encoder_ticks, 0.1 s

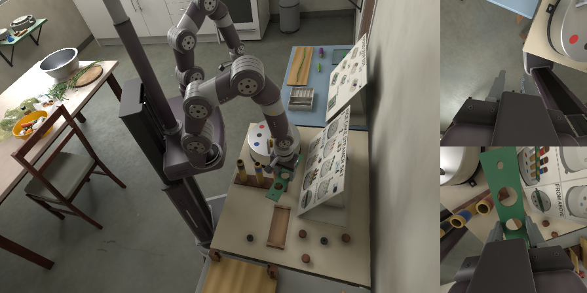R joints 12 18 38 113 -3 11 -56, 340 -249 181, 0 -1 -100, 73 -68 0, 49. L joints 27 7 36 122 0 16 -46, 291 305 228, 0 0 -100, -32 -95 0, 36. Torso joints 828. Base. Camera 181 -862 1116, -6 67 -74, 97 -15 -21
2182,2251,2476,3337,2012,2176,1413,49,2354,2124,2455,3433,2054,2230,1528,36,828,0,0,2048

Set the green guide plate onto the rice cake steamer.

2051,2211,2443,3352,2042,2234,1491,39,2354,2125,2455,3432,2057,2230,1525,36,828,0,0,2048
